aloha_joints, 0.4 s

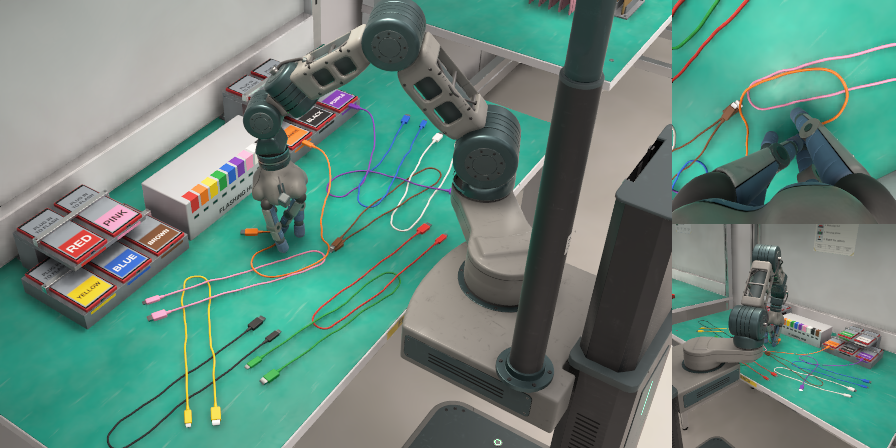R joints 46 -70 33 103 -7 53 28, 489 49 36, -18 1 -98, 98 2 -18, 0, tips 0 22 148, 26 0 168, 0 34 169, -26 0 168. Torso joints 560. Base. Camera -368 1107 1201, 44 -63 -64, -82 -58 0
[0.810, -1.221, 0.573, 1.794, -0.129, 0.933, 0.492, 0.00, 0.000, 0.022, 0.148, 0.026, 0.000, 0.168, 0.000, 0.034, 0.169, -0.026, 0.000, 0.168, 0.560, 0.000, 0.000, 0.000]

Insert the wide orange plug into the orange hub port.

[0.869, -1.208, 0.551, 1.839, -0.102, 0.931, 0.410, 0.00, 0.000, 0.030, 0.142, 0.026, 0.000, 0.168, 0.000, 0.002, 0.161, -0.026, 0.000, 0.168, 0.560, 0.000, 0.000, 0.000]
